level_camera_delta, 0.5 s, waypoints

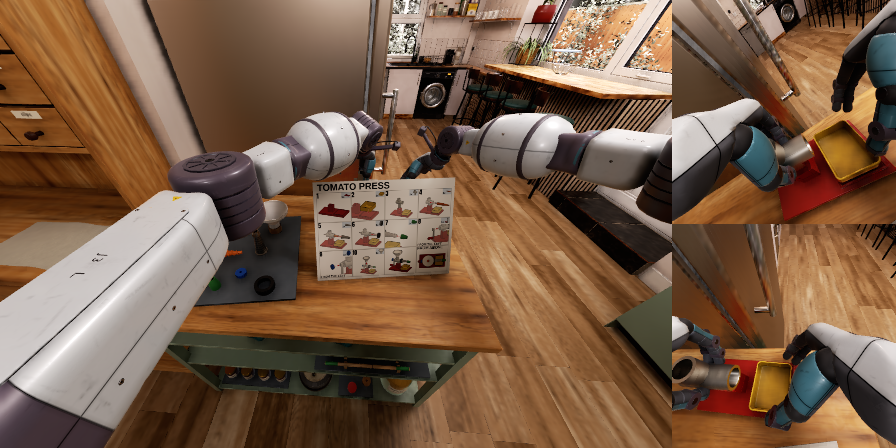R 250 461 745, -57 80 -17, 27 37 89, 95, tips 21 0 153, 30 116 154, 6 116 155. L 111 446 759, -1 100 -4, -11 -5 -99, 38, tips 21 -29 153, 29 -86 154, 6 -87 154. Base. Head -10 41. Camera 594, 0 66 76, 100 0 0

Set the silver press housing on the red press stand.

R500500500500500500499t500500500i500500500m500500500 L500510500501500500485t502470492i500519495m500510497 B500500500
